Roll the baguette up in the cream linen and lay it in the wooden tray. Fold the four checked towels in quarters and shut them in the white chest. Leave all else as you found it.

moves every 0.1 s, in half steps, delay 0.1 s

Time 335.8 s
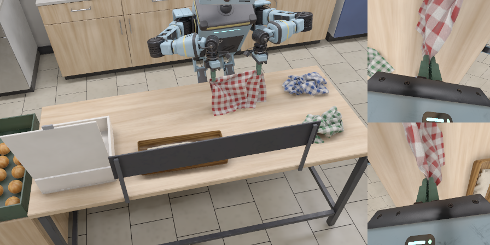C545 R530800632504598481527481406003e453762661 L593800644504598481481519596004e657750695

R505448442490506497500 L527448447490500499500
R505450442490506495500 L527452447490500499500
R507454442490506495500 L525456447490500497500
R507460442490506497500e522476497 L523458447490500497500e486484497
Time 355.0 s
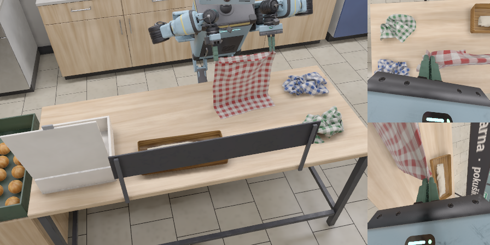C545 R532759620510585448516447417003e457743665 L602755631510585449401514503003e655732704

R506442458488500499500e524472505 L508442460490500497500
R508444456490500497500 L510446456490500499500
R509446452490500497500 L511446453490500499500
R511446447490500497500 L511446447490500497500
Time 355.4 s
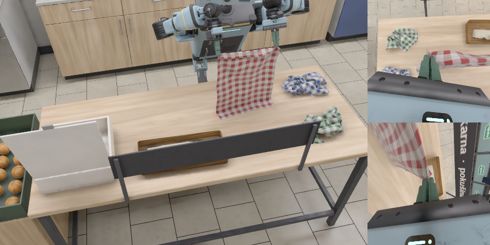C545 R533744609511581442516441421003e463737665 L604740621511581442401515502003e649728702

R511448441490500497500 L511448441490500497500e453482487
R509450438490500497500 L511450439490500497500
R509452440490502499500 L513454441490500497500
R511458447490502499500 L511460445490500497500
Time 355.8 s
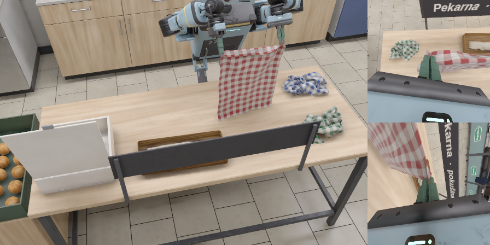C545 R536734599513577438515436424003e473733665 L606730610512577438401516501003e638725699

R511466453490500499500 L511464451490500497500
R506474464490500497500 L508474464490500497500
R503482476490500497500 L505484478492500498500
R503490488 L503492488
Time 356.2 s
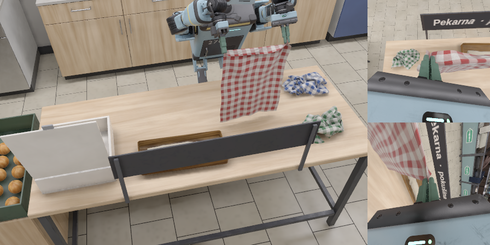C545 R538726587513573433514431429003e482730665 L608721598513572432402518500003e627724695

L502498496498500500500
hold
hold
hold
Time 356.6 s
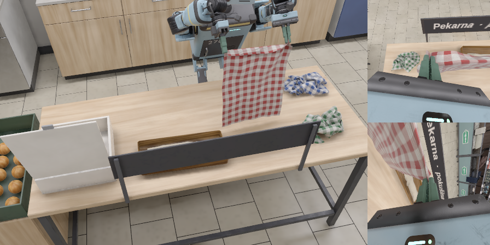C545 R538724585514571431514429431003e483730665 L609720597513571431402518500003e626724695

hold
hold
hold
hold
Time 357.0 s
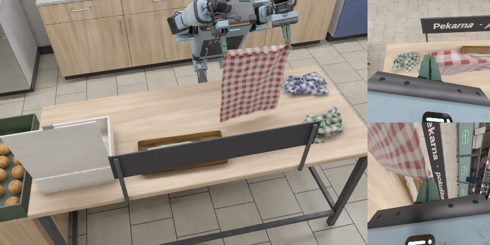C545 R538724585514571431514429431003e483730665 L608720597513571431402518500003e626724695

hold
hold
hold
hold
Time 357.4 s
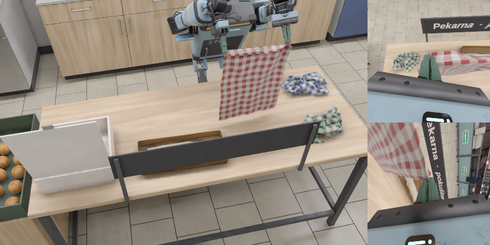C545 R538724585514571431514429431003e483730665 L608720597513571431402518500003e626724695

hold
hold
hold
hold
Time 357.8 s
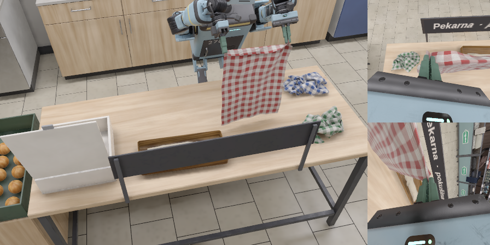C545 R538724585514571431514429431003e483730665 L609720597513571431402518500003e626724695

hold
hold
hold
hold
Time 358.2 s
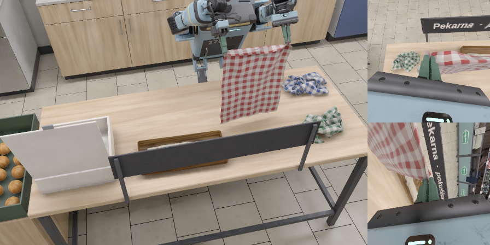C545 R538724585514571431514429431003e483730665 L609720597513571431402518500003e626724695

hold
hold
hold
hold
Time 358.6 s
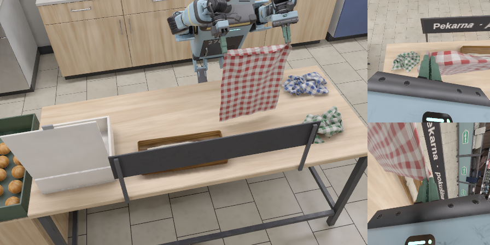C545 R538724585514571431514429431003e483730665 L609720597513571431402518500003e626724695

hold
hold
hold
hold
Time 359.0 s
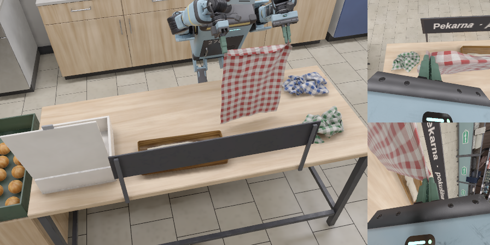C545 R538724585514571431514429431003e483730665 L609720597513571431402518500003e626724695

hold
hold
R500508494 L500508494
R503516488 L503516488
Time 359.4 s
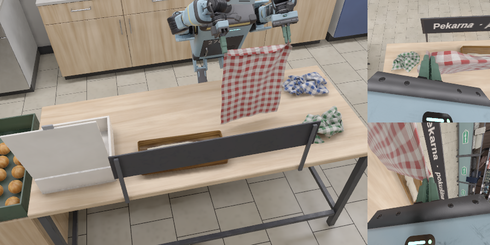C545 R538724585514571431514429431003e483730665 L609720597513571431402518500003e626724695

R503524484 L503524484
R503526486 L503524486
R500520498 L500520498
R497514514e478502499 L499514514
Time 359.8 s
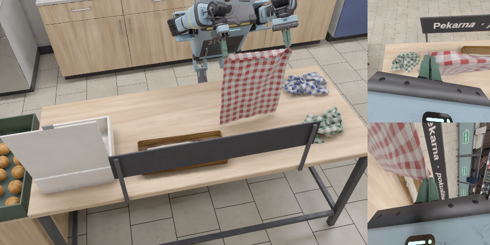C545 R539729583514571431514429431003e483733664 L609725594513571431402518500003e627727694

R494512528502500500500e470498504 L496510530502500500500
R492510538 L494510538e539492518
R492510540502500500500 L492510540502500500500
R492510540504500500500 L492510540
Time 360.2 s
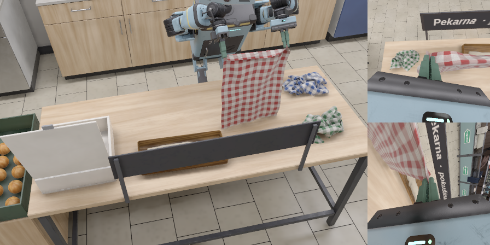C545 R538732588513571431514430430003e476733664 L608728599513571431402518500003e634727696

R492514538506500502500 L492514538506500500500
R492516536506500502500 L494516536508500500500
R494520534506500500500 L492518534508500500500
R494522534508500500500 L494520536508500500500
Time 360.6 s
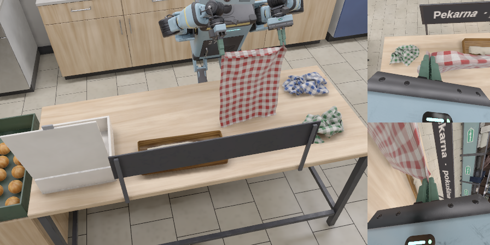C545 R536734596513573433514432428003e470734665 L606730607513573433402518500003e641726699

R494522536508500502500 L492522536508500502500
R492524538508500502500 L494524536508500502500
R494528538508500500500 L492528538506500500500e523500513
R492530540508500502500 L492530540508500500500
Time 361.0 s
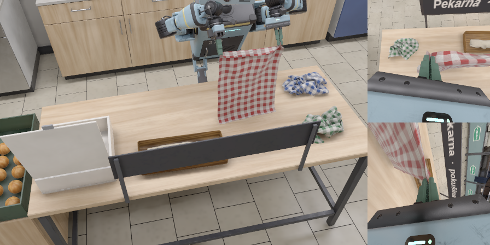C545 R535739604512577437515436425003e466736665 L605735615512577437401516501003e646727701

R492536544510500503500 L490534544510500503500
R491542548512500503500 L491542548512500503500
R491548550512500503500 L491548550512500503500
R489556553514500503500e470516504 L489554553512500501500
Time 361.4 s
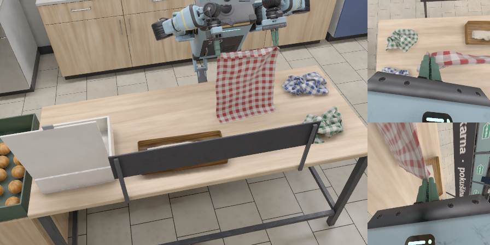C545 R533746612511580441515440421003e461739665 L603742623511580441401515502003e652729704

R489562555514500503500 L489562555514500501500
R489562557512500503500 L489564555514500503500e526514509
R489566557512500503500 L489564555512500503500e525514511
R489566555514500503500 L489564557512500503500e524518507
